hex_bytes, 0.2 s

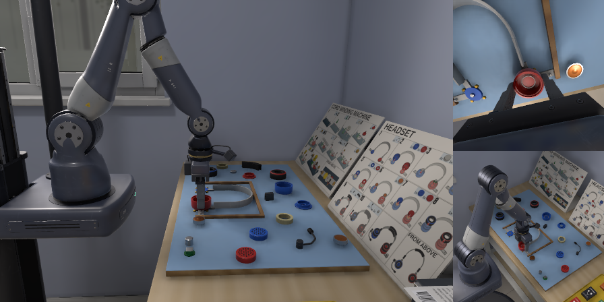R -69 366 860, 0 100 1, 5 1 -100, 56. Base. Camera 409, 0 25 97, 100 -1 0

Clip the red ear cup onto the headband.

8068007C3800800800634800800800
